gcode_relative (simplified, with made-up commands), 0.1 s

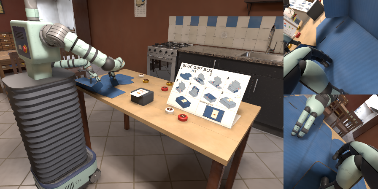R 501 -68 51, 2 12 -99, 19 97 12, 28, tips 12 11 91, 13 68 91, 5 36 63. L 395 36 13, 1 -2 -100, -27 96 -2, 71, tips 13 5 104, 18 -79 105, 3 -76 104. Base. Camera -391 -1217 545, 68 61 -41, 67 -74 1

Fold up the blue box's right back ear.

T1 G91 G1 X-0.5 Y10.6 Z-10.8 A0.0 B0.0 C0.0 S28.3
T2 G91 G1 X0.0 Y0.0 Z0.0 A0.0 B0.0 C0.0 S67.9
